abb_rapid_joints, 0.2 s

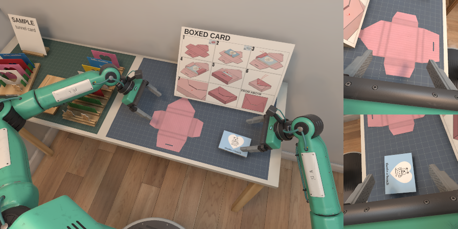R joints 41 48 -24 101 -82 91 -51, 577 -258 95, 3 70 -71, 100 -4 1, 106. L joints 83 48 -86 97 -62 57 -51, 611 117 95, 0 -71 -71, -100 0 0, 106. Torso joints 520. Base. Camera 141 -153 914, 47 20 -86, 29 -96 -6
T_ROB_R: MoveAbsJ [40.6,47.7,-23.7,101.0,-81.6,91.0,-51.0], vmax, fine, tool0;
T_ROB_R: g_MoveTo 106.0;
T_ROB_L: MoveAbsJ [83.2,47.8,-85.8,97.4,-61.6,57.3,-50.9], vmax, fine, tool0;
T_ROB_L: g_MoveTo 106.0;
Set_torso [520.3];
Set_base [0.0,0.0,0.0];

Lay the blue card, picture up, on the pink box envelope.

T_ROB_R: MoveAbsJ [36.0,48.0,-24.1,103.2,-84.3,86.4,-50.4], vmax, fine, tool0;
T_ROB_L: MoveAbsJ [79.5,46.7,-87.1,97.4,-64.1,53.6,-52.0], vmax, fine, tool0;
Set_base [0.3,0.2,0.0];
